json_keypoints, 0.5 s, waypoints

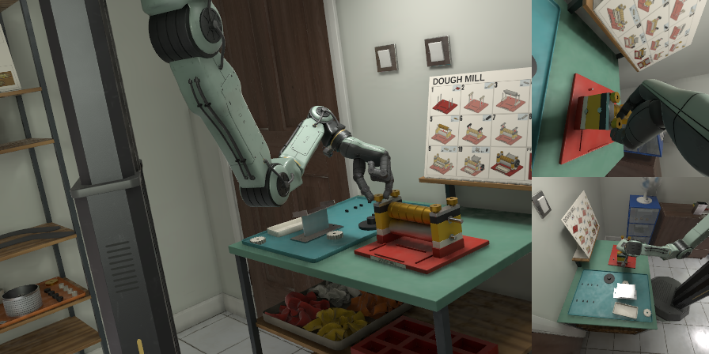R 518 253 910, -12 -52 -85, 97 -26 2, 10, tips 19 36 148, 21 76 149, 8 54 76, -14 52 68. Base. Camera -1 -1158 1300, 16 97 -20, 97 -19 -16
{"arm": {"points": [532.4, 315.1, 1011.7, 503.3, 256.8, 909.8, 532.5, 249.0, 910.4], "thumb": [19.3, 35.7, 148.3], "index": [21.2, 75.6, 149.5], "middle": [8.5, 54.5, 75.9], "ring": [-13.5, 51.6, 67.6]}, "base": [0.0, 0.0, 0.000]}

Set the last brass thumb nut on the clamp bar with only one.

{"arm": {"points": [531.8, 314.2, 1010.6, 499.4, 256.8, 908.6, 535.4, 247.2, 909.4], "thumb": [19.0, 30.8, 148.5], "index": [20.6, 80.2, 149.7], "middle": [8.4, 53.7, 76.5], "ring": [-13.5, 50.8, 68.1]}}
